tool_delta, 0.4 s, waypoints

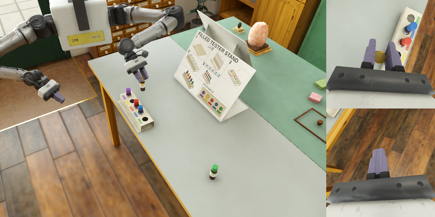R -496 922 951, 78 48 -40, -45 0 -89, 0. L -90 834 1016, 49 70 -52, -73 1 -68, 22. Base. Camera 986, 1 72 70, 100 -1 0

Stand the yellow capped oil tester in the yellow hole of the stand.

R500500500 L498573510479500520479 B500500500
